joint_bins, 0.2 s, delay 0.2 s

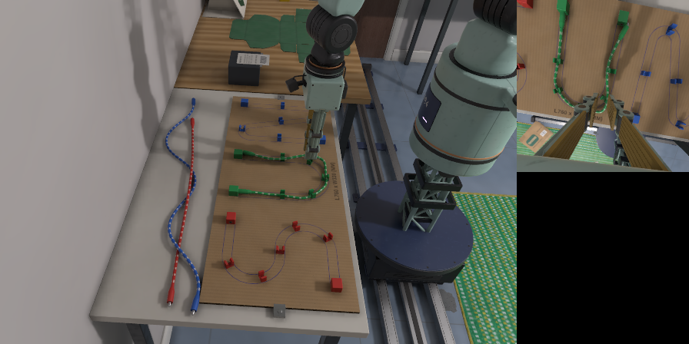R joints -28 40 130 4 10 22, 539 273 59, -1 1 -100, 4 -100 -1, 23. Torso joints 162. Camera 677 1102 757, 0 -72 -70, -100 -4 4

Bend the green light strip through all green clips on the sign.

128 128 128 129 128 127 34 128
